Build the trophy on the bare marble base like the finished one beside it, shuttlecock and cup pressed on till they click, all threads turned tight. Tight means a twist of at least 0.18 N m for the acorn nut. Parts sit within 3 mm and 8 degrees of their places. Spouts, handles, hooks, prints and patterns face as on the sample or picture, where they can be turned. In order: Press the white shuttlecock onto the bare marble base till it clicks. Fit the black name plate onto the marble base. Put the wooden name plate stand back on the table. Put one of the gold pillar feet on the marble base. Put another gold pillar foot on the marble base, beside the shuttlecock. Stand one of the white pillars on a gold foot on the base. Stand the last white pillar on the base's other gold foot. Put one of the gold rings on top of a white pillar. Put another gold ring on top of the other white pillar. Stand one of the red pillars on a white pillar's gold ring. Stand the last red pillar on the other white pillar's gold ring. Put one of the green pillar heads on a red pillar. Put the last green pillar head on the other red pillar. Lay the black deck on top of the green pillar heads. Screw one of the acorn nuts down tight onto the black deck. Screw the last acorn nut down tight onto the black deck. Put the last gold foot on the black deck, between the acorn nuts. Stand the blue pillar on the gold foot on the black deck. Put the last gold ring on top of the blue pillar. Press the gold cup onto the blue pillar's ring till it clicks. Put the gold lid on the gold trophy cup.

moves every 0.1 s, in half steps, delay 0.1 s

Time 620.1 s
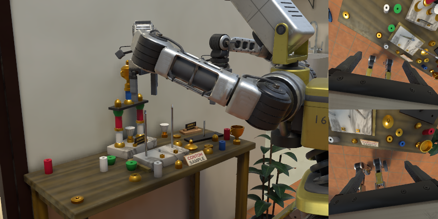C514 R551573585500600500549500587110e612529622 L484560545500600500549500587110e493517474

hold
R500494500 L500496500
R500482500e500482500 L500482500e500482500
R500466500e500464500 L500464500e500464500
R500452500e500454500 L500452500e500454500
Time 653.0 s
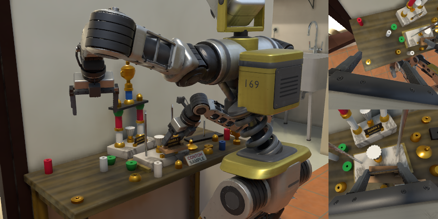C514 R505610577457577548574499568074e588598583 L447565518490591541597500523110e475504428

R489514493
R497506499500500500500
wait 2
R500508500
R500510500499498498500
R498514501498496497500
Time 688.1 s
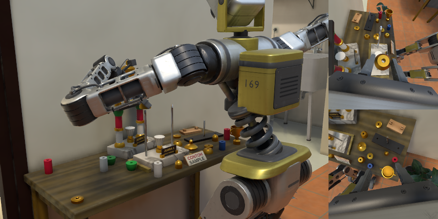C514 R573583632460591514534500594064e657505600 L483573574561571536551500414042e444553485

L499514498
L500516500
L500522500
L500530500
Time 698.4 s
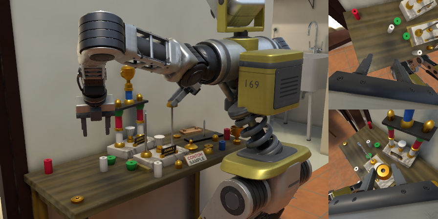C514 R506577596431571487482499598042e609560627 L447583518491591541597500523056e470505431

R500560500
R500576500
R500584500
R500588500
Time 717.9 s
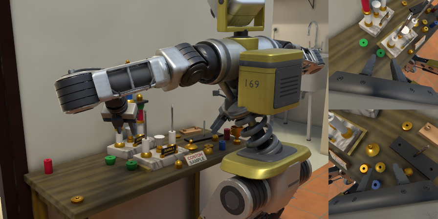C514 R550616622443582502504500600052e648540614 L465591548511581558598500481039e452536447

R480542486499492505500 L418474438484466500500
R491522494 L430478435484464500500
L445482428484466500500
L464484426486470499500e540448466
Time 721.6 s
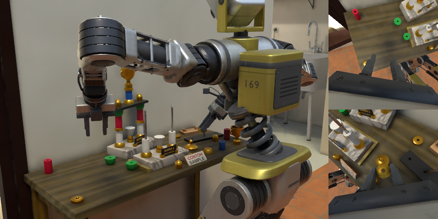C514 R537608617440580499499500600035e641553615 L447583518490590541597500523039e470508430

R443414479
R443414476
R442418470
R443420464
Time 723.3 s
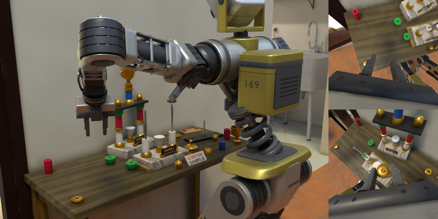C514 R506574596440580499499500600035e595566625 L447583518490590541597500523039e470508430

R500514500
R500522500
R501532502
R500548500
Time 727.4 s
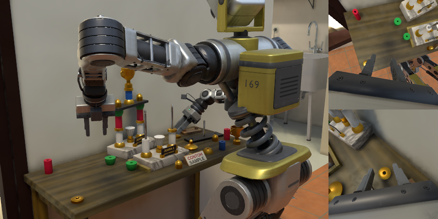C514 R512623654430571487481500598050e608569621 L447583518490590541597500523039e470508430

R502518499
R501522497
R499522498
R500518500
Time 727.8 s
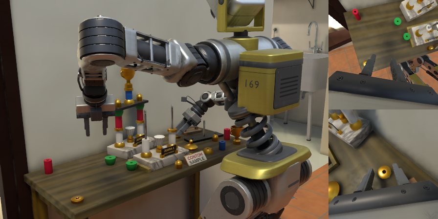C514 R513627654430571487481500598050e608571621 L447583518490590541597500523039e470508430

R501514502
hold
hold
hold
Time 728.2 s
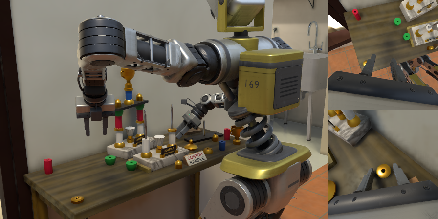C514 R513629654430571487481500598050e607572620 L447583518490590541597500523039e470508430

R500500500500500500460
R500500500500500500460
R500500500500500500461
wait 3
R500482500
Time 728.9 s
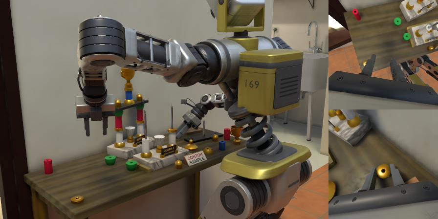C514 R513629654430571487481500598036e607572620 L447583518490590541597500523039e470508430

R499458498
R498432497
R498414492
R496400486
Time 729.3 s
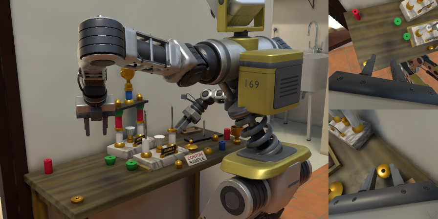C514 R512621654430571487481500598036e609569621 L447583518490590541597500523039e470508430

R493396476e521458520
R490400464e518460517
R484408451e511468514
R477420435
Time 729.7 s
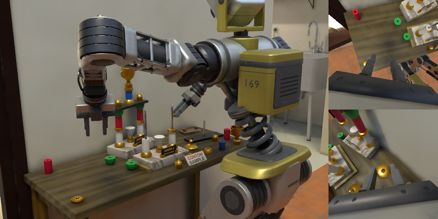C514 R511600649431571487482499598036e614561625 L447583518490590541597500523039e470508430

R471432422
R468448412
R466460406
R462466403
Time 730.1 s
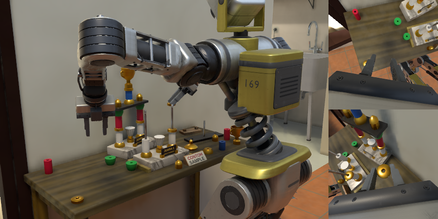C514 R505585633431571487481499598036e613557627 L447583518490590541597500523039e470508430

R460468403
R457470402
R459474401
R460474403
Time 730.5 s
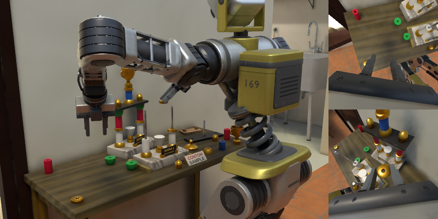C514 R498578615430571487481500598036e603560628 L447583518490590541597500523039e470508430

R460476403
R459480401
R461482402
R466488409
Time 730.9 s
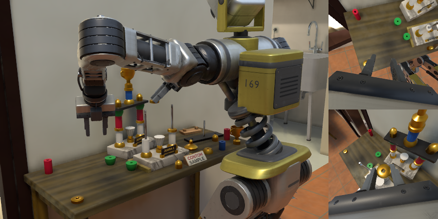C514 R488573591430571487481500598036e586562626 L447583518490590541597500523039e470508430

R470496420
R480508444
R489514467
R496512486
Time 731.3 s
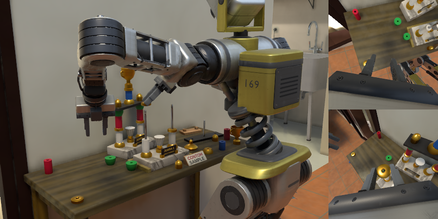C514 R481572575430571487482500598036e572564621 L447583518490590541597500523039e470508430

hold
hold
hold
R498506501
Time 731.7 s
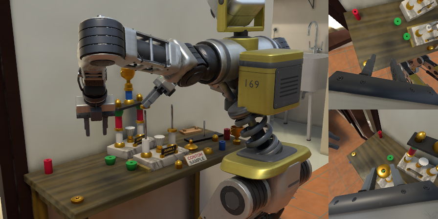C514 R481573573430571487481500598036e571565620 L447583518490590541597500523039e470508430

R498512501
R499514503
R501514502
R500522500
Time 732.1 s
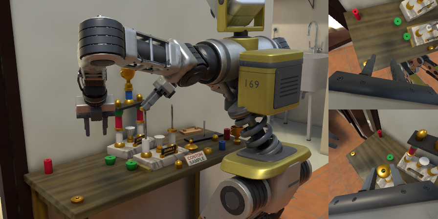C514 R481576573430571487481500598036e572566619 L447583518490590541597500523039e470508430

R500532500
R500548500
R500564500
R500578500
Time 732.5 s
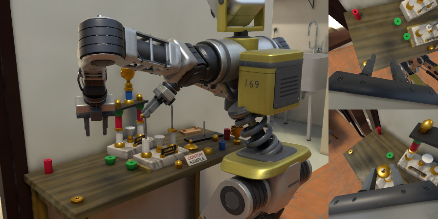C514 R481584573430571487481500598036e574570618 L447583518490590541597500523039e470508430

R501582502e528524488
R501566502
R500546500
R500532500
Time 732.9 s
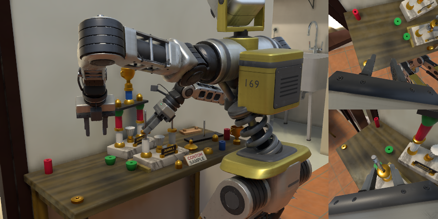C514 R481599573430571487481500598036e580575615 L447583518490590541597500523039e470508430

R500522500
R502512499
R502508499499500498514
R500504500
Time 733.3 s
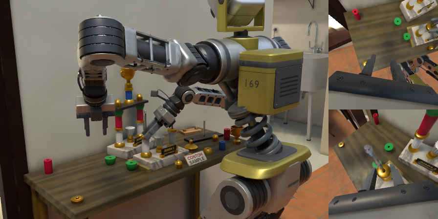C514 R481603573430571487481500598036e581577614 L447583518490590541597500523039e470508430

R500502500500500500500
hold
hold
hold
R503482498 L485502509
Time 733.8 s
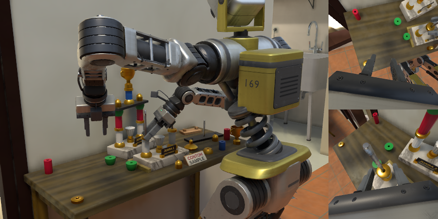C514 R481604573431571487481500598050e582577614 L447583518490590541597500523039e470508430

R510462497 L467506522
R516438500501502497500 L447514537503502501500
R525422506501504497500 L433524548504502500500
R535414519501506495500 L425536555507502500500
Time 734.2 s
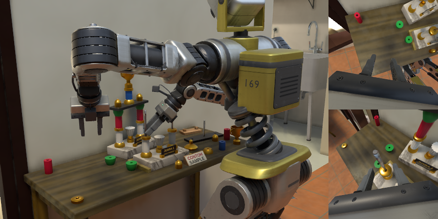C514 R483596573431571487482500598050e581575616 L441584523490590542597500523039e464514433

R542416535500508493500 L425548557508502502504
R551428553501510490500 L425552557509502504500
R556442569503514489500 L425554557510502505500
R560458580502516487500 L425552557510502505500
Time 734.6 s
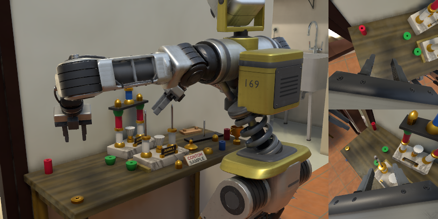C514 R492579580434575492488500599050e582567622 L425593535491588547598499521043e454530443

R564470585499516487500 L423550558509502504500
R566480586499516487500 L421546559511502503500
R570488584502514487500 L420544558511500503500e480556575
R573494582502514487500 L423542554509500504500
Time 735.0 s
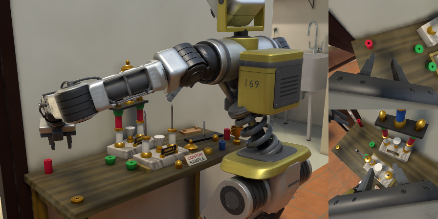C514 R505572597441580499499500600050e595559629 L409604547490584554598499519043e449545456

R577500580500514488500 L431538549508502505500
R581506575498516489500 L452536534
R583508571498516489500 L470528520504500502500
R587512566498516489500e602450480 L486516508
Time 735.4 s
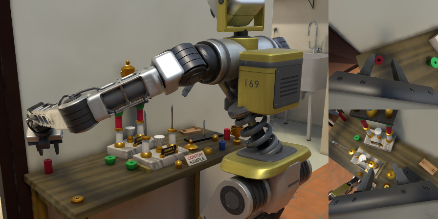C514 R520571612447585505508500600050e615552629 L396612557490581558598499518043e447555472

R588518561499516491500 L494504501
R593520556499518491500
R595522548499518491500
R598524539499516494500
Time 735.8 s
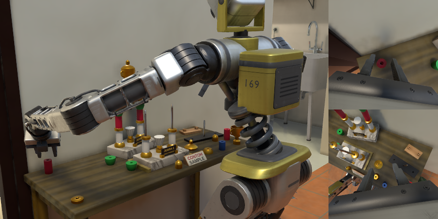C514 R541575627455589510522500597050e637540623 L393615559489580559598500518043e447556474

R602526525499512494500
R598524511500510496500
R587520501e545402428
R568514496499504498500e530430442
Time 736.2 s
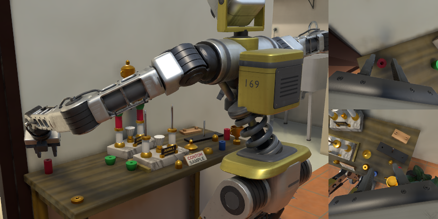C514 R562580633460590514532500595050e653517609 L393615559489580559598500518043e447556474

R546510495
R523508495
R508502498
hold
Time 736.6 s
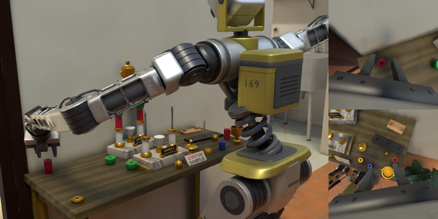C514 R573583632460591514533500594050e657506600 L393615558489580559598500518043e447556474

hold
L500508500
L500518500
L501530502
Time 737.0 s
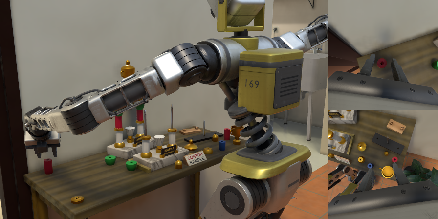C514 R573582632460591514533500594050e657506600 L393616558489580559598500518043e447556474

L501536502
L501534502
L498524501
L500516500
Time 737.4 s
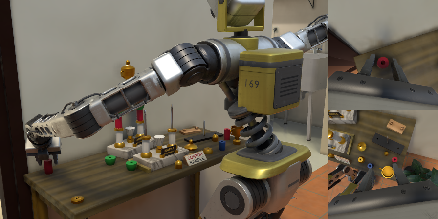C514 R573582632461591514533500594050e657506600 L393622559489580559598500518043e448559476

L499512498500498500500
hold
hold
hold
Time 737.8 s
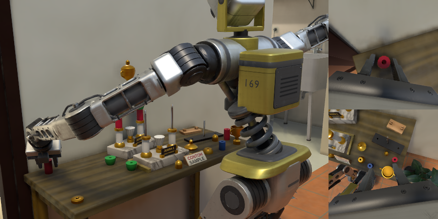C514 R573582632461591514533500594050e657506600 L393625559489580559598500519043e449561477

L501498502500500500460
L500500500500500500460
L500500500500500500473
hold
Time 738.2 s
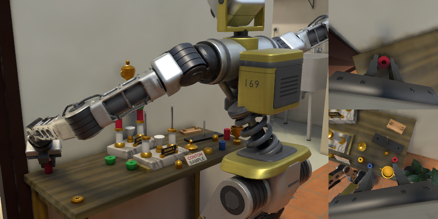C514 R573582632461591514533500594050e657506600 L393625559489580559598500519026e449561477

hold
hold
L505482501
L515462502500502500500
L535444507500506500500
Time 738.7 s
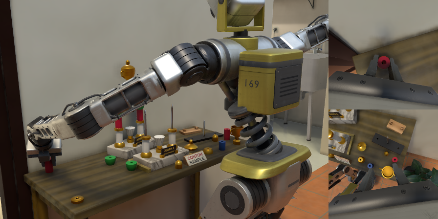C514 R573582632461591514533500594050e657506600 L394624559489580559598500519026e448560477

L557436512500508500500
L575434515500510500500e495462456
L585436516500510500500
L589436519502510499500
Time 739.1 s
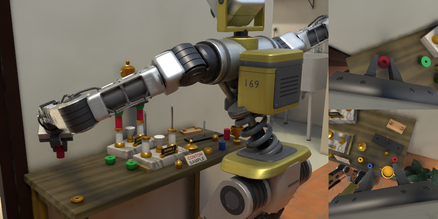C514 R573583632461591514533500594050e657506600 L407609561492580560599501513026e447554468

L591436519502512499500
L591438519499512498500
L591440519499512498500
L591440519500512500500
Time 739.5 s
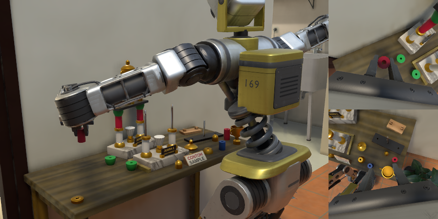C514 R573582632461591514533500594050e657506600 L427596565497580560600500505026e447548463

L591440519500512500500
L592442521500512500500
L592442521502510499500
L594444520501510497500
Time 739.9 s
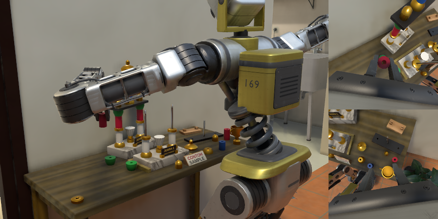C514 R573582632461591514533500594050e657506600 L446583569501580560600501497026e446546464

L596446519499512498500
L598450518500512500500
L598456518500510500500e487502552
L589466516500508500500e489502556
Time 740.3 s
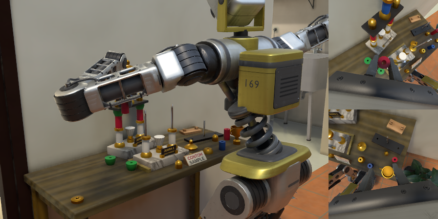C514 R573582632461591514533500594050e657506600 L467572573506580560599500489026e444547472

L576478513500508500500e493504551
L555494509
L534506505499504498500
L515508502
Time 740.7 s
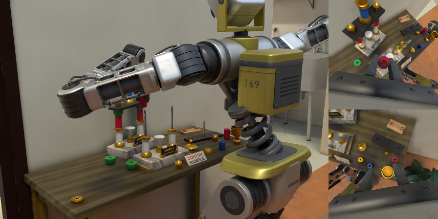C514 R573582632461591514533500594050e657506600 L481568575509580560599500485026e443547483

hold
hold
hold
L498506501
L499512503
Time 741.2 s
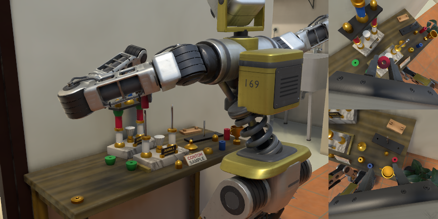C514 R573582632461591514533500594050e657506600 L483569575510580559599500484026e443548484

L499514503
L498516501
L499520498
L499528498
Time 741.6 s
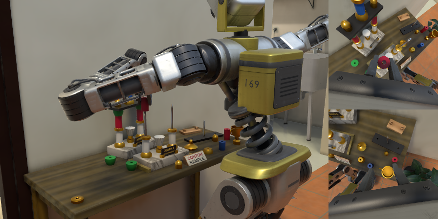C514 R573582632461591514533500594050e657506600 L482572576510580559599500484026e443550483

L500542500
L500558500
L500568500
L500572500
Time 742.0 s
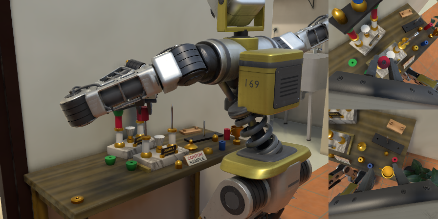C514 R573582632461591514533500594050e657506600 L482583576510580559599500484026e445553481

L500560500
L500542500
L500526500
L500518500
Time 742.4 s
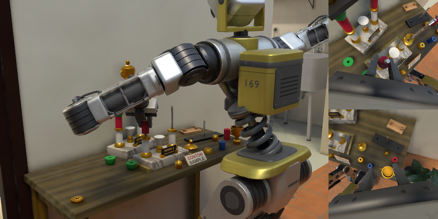C514 R573582632461591514533500594050e657506600 L482593576510580559599500484026e447558478

L500512500
L500508500501500502513
L500504500
hold
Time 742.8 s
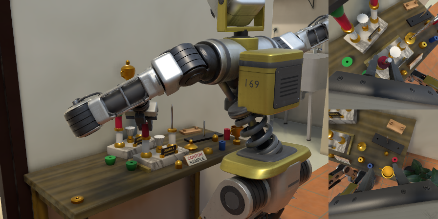C514 R573582632461591514533500594050e657506600 L482596576509580559599500484028e448559478

hold
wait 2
R497508514 L500482496
R496520528499504498500 L499462491499502498500
R496544533500508496500 L497448483497502499500
